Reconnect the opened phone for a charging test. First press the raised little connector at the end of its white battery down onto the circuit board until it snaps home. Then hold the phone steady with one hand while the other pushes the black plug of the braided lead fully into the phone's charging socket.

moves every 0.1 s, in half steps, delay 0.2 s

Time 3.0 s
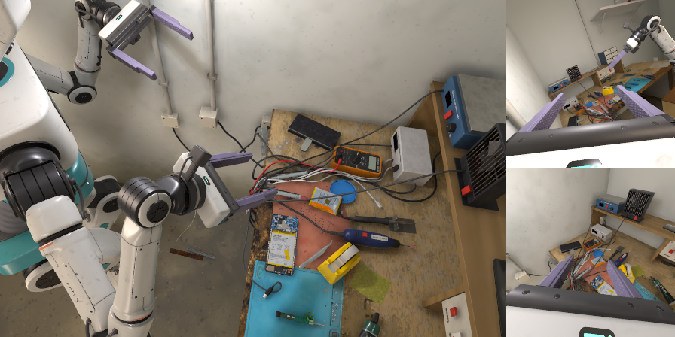C558 R511652341569553549553510416072e447674265 L457642417582507443443523421128e372706449

R536584501494508506460
R530586501492508506479e480510495
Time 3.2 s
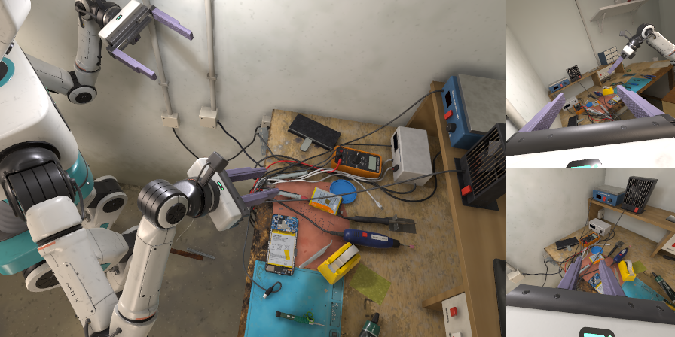C558 R515660341568557547550511414032e445676265 L457642417582507443443523421128e372706449

R524586501492506506500e482506493
R518588499492504506500
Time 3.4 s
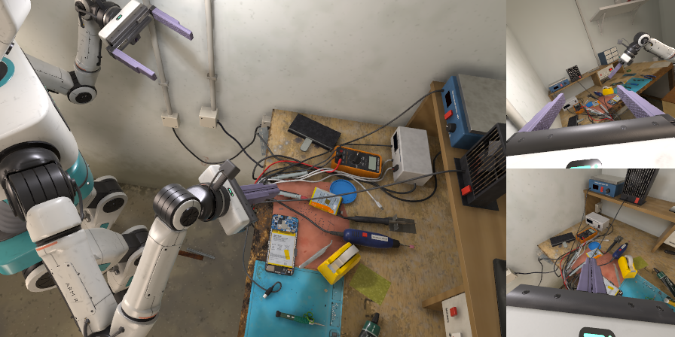C558 R519670342568560543547510412000e443678265 L457642417582507443443523421128e372706449

R514590499490504506500
R508588500490502504500
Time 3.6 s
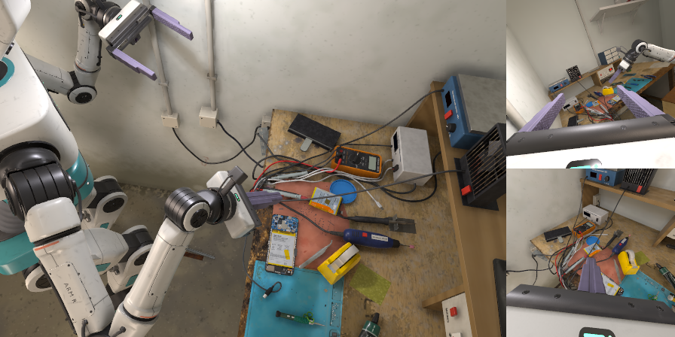C558 R522679342567563540545509411000e441679264 L457642417582507443443523421128e372706449

R502588500490502504500
R498578500490500504500
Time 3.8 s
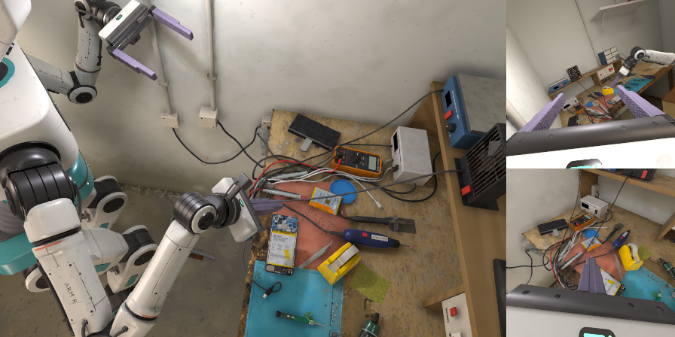C558 R523689342566566537544506410000e439680264 L457642417582507443443523421128e372706450

R494564502492500504500
R494548502494500502500e494500498
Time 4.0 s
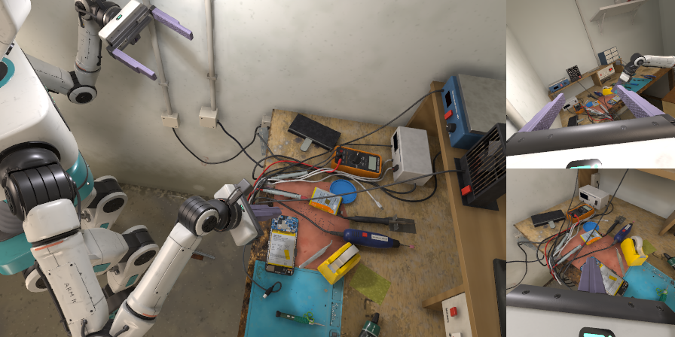C558 R523699342565568534543503410000e437682264 L457642417582507443443523421128e372706450

R496532500496500502500
R498518500
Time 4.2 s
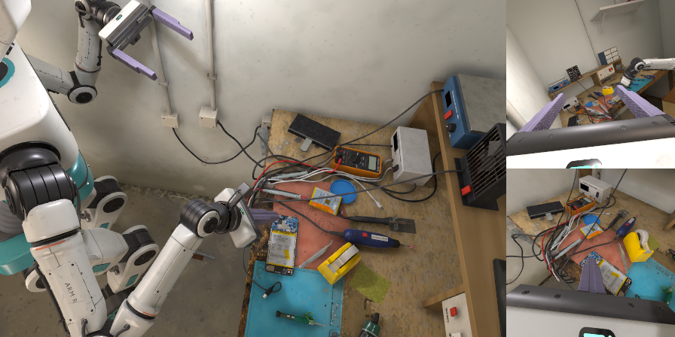C558 R522706342564570532543502410000e436683264 L457642417582507443443523421128e372706450

R498506500498500500500
hold
